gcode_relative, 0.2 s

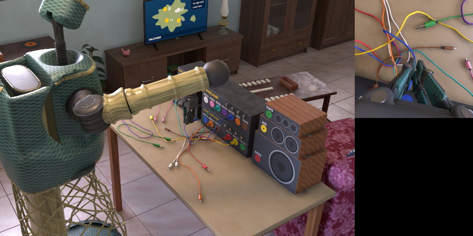R 697 -14 92, -4 -1 -100, 1 100 -1, 6. Base. Camera -526 -1670 1350, 49 70 -52, 83 -56 1

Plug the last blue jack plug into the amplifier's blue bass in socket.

G91 G1 X21.6 Y9.5 Z-22.2 A0.0 B0.0 C0.0 S0.0
